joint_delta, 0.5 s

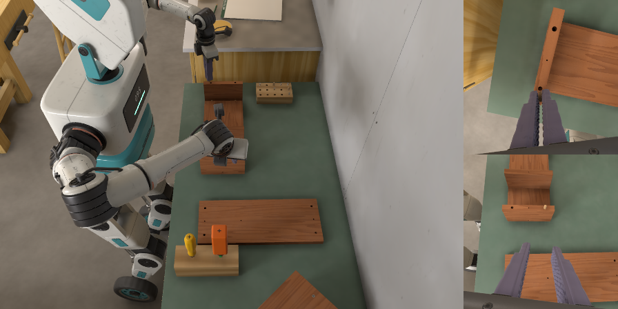R joints 136 43 -126 108 -40 59 135, 420 -98 283, 0 46 -89, 100 0 1, 34. L joints 93 104 -91 134 -90 91 60, 264 414 139, 0 0 -100, 50 -87 0, 6. Torso joints 368. Base. Camera 544 -787 1180, -10 61 -78, 99 15 -1

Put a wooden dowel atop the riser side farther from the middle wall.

R500499500499500500500500 L483494484489480473495494 B500500500
